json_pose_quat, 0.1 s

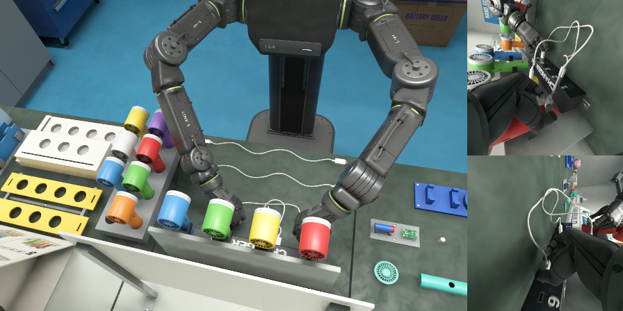R 689 -75 820, 64 -1 -76, 1 100 -1, 5, tips 14 26 91, 15 52 92, 6 36 62, -8 33 55, -18 32 49. L 731 140 913, 61 10 -79, 0 99 13, 4, tips 18 -26 91, 15 -46 92, 6 -38 53, -8 -37 47, -19 -35 43. Base. Camera 1002 109 1701, -51 -21 -83, -24 97 -10
{"right": {"position": [0.689, -0.075, 0.820], "rotation": [0.343, 0.003, 0.939, -0.004], "gripper": 0.005, "thumb": [0.014, 0.026, 0.091], "index": [0.015, 0.052, 0.092], "middle": [0.006, 0.036, 0.062], "ring": [-0.008, 0.033, 0.055], "little": [-0.018, 0.032, 0.049]}, "left": {"position": [0.731, 0.140, 0.913], "rotation": [0.321, 0.021, 0.945, 0.059], "gripper": 0.004, "thumb": [0.018, -0.026, 0.091], "index": [0.015, -0.046, 0.092], "middle": [0.006, -0.038, 0.053], "ring": [-0.008, -0.037, 0.047], "little": [-0.019, -0.035, 0.043]}, "base": [0.000, 0.000, 0.000]}

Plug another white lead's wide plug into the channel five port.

{"right": {"position": [0.692, -0.075, 0.819], "rotation": [0.343, 0.003, 0.939, -0.005], "gripper": 0.003, "index": [0.015, 0.048, 0.092]}, "left": {"position": [0.734, 0.142, 0.910], "rotation": [0.321, 0.020, 0.945, 0.060], "gripper": 0.000, "thumb": [0.017, -0.048, 0.076], "index": [0.022, -0.019, 0.068], "little": [-0.018, -0.035, 0.043]}}
